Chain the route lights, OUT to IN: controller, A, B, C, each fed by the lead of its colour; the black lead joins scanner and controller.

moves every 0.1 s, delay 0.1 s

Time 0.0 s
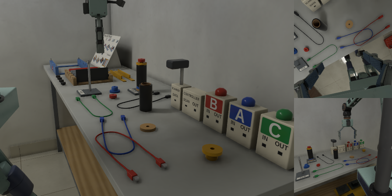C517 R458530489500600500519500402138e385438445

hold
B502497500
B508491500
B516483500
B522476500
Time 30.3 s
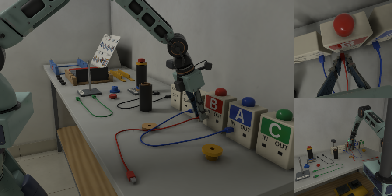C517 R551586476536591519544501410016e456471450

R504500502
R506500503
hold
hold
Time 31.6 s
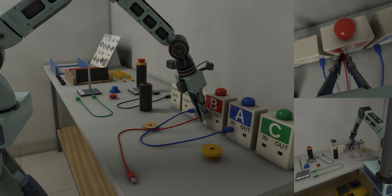C517 R554587477538590520544501410016e458472450

R502499501499500501500
R500498500499500502500
R499498500499500502500
hold
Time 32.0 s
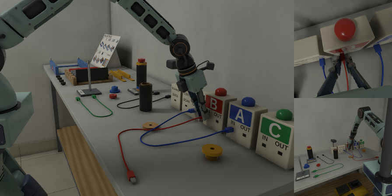C517 R554587477537591519544501410016e457472451

hold
R499499499500500501514
hold
hold
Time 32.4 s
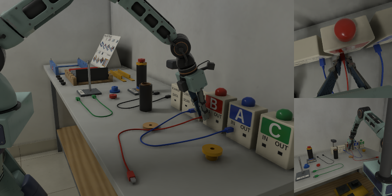C517 R553586477536591519544501410018e457472451

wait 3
R500500500
hold
hold
R491490495
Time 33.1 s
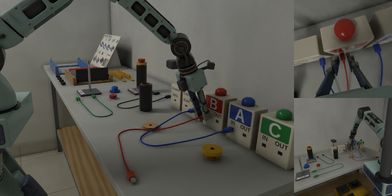C517 R553586477536591519544501410030e457472451

R480480487500502500500
R469477473500509499500
R462481462499518500500
R461487458499524500500
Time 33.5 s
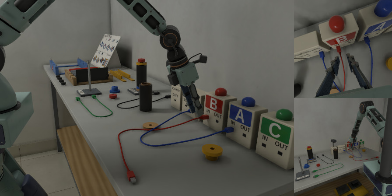C517 R543579469538591515536500407030e450463448

R464493457500527500500
R469497459500527501500
R471499460499528501500
R473500463499528501500
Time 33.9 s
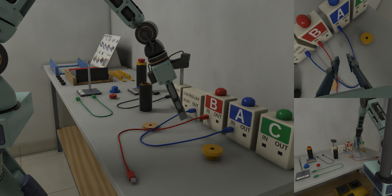C517 R528576450541591500497501400030e436454451

R474499464499528500500
R475500463499528500500
R475500464499528500500
R475500463499528501500e491511527
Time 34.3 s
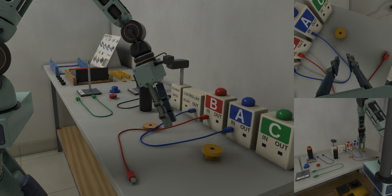C517 R516576434537591483456501410030e427453460

R475500464499527501500e494512525
R474500462499527500500e497512521
R472501459499528500500
R471503457499527500500
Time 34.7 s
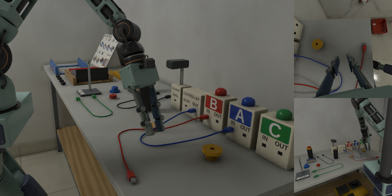C517 R505576418527591469423501436030e424457469

R470506455499526501500
R473511459500521501500
R479515469500514500500
R488517482499507500500
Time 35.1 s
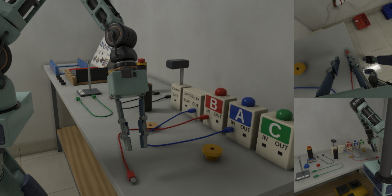C517 R492580398513592462405500468030e431462470

R496516494
R499511499
R500505500
hold
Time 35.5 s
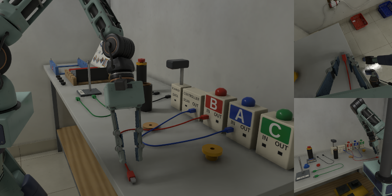C517 R491585397512591461405500469030e435464470

hold
hold
R499506501
R499514502
R499519501
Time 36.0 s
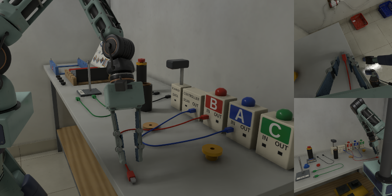C517 R491586397513591461405500469030e435464470

R499521501501500500500
R499517501
R500512501
hold
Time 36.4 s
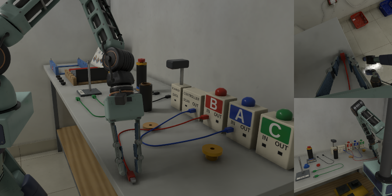C517 R490595398512591461405500469030e441467468

R500503500500500500490
R500503500500500500490
R500503500500500500490
R500503500500501501490
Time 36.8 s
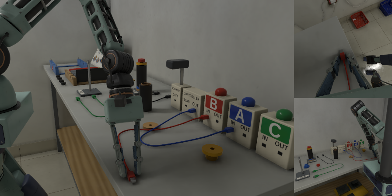C517 R490595398513591461405500469020e441467468

R500502500500501501490
R499502499500500500483
R499502499
hold
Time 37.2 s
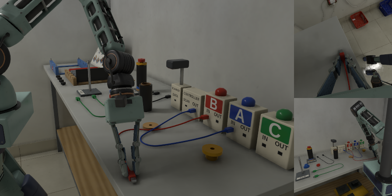C517 R491595398513591461405500469016e441467468

hold
hold
R499488499500498501500
R501473499500495501500
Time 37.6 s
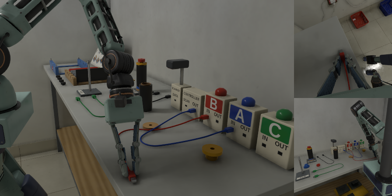C517 R490595398512591461405500469016e441467468

R507457500501488500500
R515451500500482500500
R527459500500478500500
R540470500499476500500
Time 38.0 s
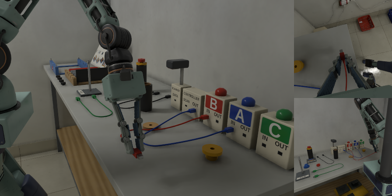C517 R497575398522592467416500446016e428454460

R546484500500475500500
R547494501500475500500
R546498503500475499500e519499468
R544500507501475499500e519501469
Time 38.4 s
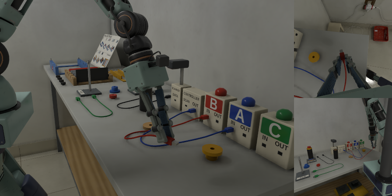C517 R517570398532592476442499418016e434451447

R542501512501474500500
R541501516501474500500
R538501522501475499500
R537500527501474499500
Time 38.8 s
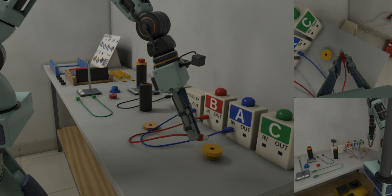C517 R533570403538592489472500404016e441453438

R534501531501474499500
R533502535501475499500
R534505539500475500500
R534512538500475500500
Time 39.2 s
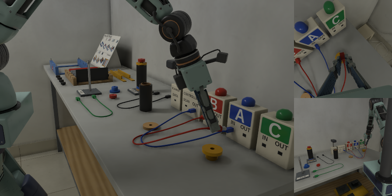C517 R550571419539592506515500401016e451459430

R532526533501476500500
R527537524501480499500
R523535516501488499500
R519526512501495499500
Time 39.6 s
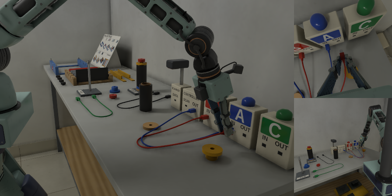C517 R561582430536592517542500409016e461469426

R514513508
R509504505
R506500503
hold
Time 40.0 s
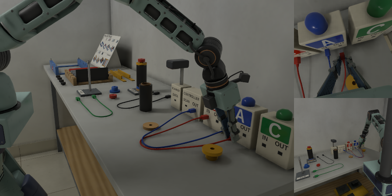C517 R567587433536591518544500410016e467478426

R501501500
R501500500
hold
hold
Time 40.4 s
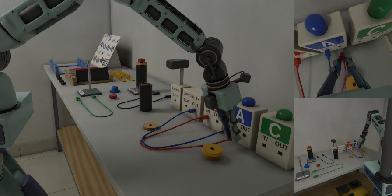C517 R568587433536591518544501410016e468478426

R501497500
R503495501500500501500
R505497502
R504500502
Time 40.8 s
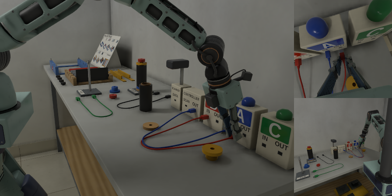C517 R569586434535592518544501410016e468479427

R504500502
R504500502
R505501502
R505501502
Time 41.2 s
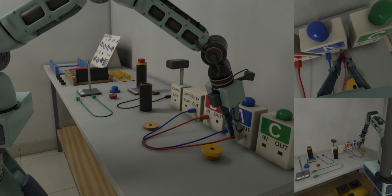C517 R571586435535592518544501410016e469481427

R504500502500500499500
R505499502
R505499502
hold
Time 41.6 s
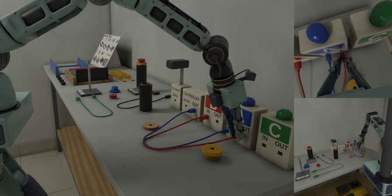C517 R571586435535592518544501410016e470482428

hold
R507501504501500498500
R511502505501500497500
R511502505501500496500
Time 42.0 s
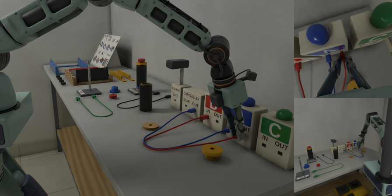C517 R572586435535592518544501410016e470482427

R512503506502500495500
R512502506
hold
R505500502499500500500
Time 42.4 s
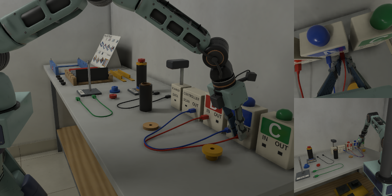C517 R573587436538591520544501410016e470483427

R502499501499501501500e500501509
R500499500499501501500e500500507
R499499500499500501500
hold
